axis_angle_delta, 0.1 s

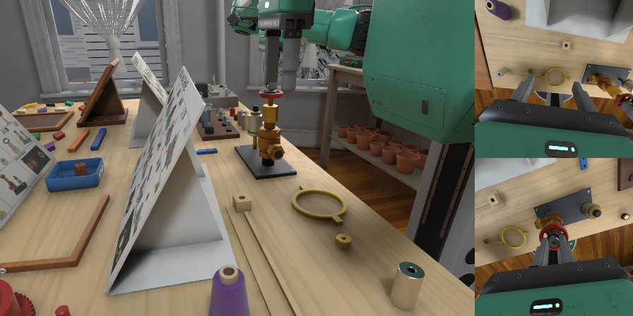R 381 -128 224, 0 0 -100, -8 -100 0, 21. L 442 104 271, 0 0 -100, 0 -100 0, 74. Base. Camera 607 578 344, -18 -90 -40, -98 20 0

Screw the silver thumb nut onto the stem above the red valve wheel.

right position: 0.0 0.1 0.0; rotation: 0.01 0.01 -1.00 18.1; gripper: 0.0
left position: 0.0 0.0 0.0
base: 0.0 0.0 0.0
